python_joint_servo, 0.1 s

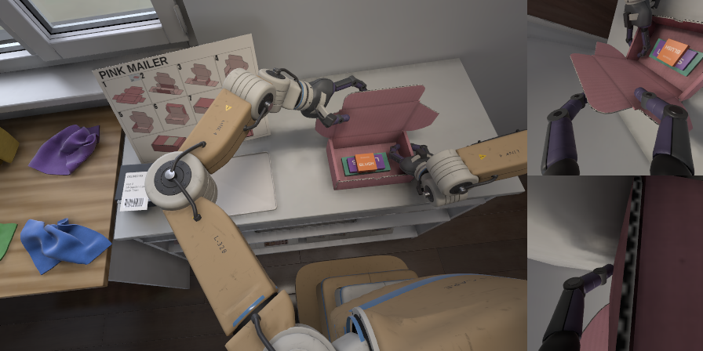R joints 82 0 -117 93 -76 -65 98, 488 -100 783, 80 -4 -60, -2 99 -10, 3, tips 0 -8 145, 0 12 144. L joints 91 35 -88 79 -41 29 83, 519 77 977, 14 -83 -54, -36 47 -81, 58, tips 0 37 146, 0 -37 147. Torso joints 438. Base. Camera 108 282 1559, 40 4 -91, -9 -99 -8
right.servo_j([1.423, -0.007, -2.042, 1.627, -1.320, -1.134, 1.702])
right.gripper.move(0.003)
right.move_thumb(0.000, -0.008, 0.145)
right.move_index(0.000, 0.012, 0.144)
left.servo_j([1.588, 0.618, -1.530, 1.383, -0.709, 0.509, 1.447])
left.gripper.move(0.058)
left.move_thumb(0.000, 0.037, 0.146)
left.move_index(0.000, -0.037, 0.147)
torso.move(0.438)
base.move(0.000, 0.000, 0.000)

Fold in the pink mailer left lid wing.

right.servo_j([1.393, -0.030, -2.065, 1.587, -1.321, -1.179, 1.720])
right.gripper.move(0.000)
right.move_thumb(0.000, 0.011, 0.135)
right.move_index(0.000, -0.014, 0.131)
left.servo_j([1.584, 0.633, -1.552, 1.403, -0.666, 0.525, 1.308])
left.gripper.move(0.047)
left.move_thumb(0.000, 0.031, 0.146)
left.move_index(0.000, -0.028, 0.146)
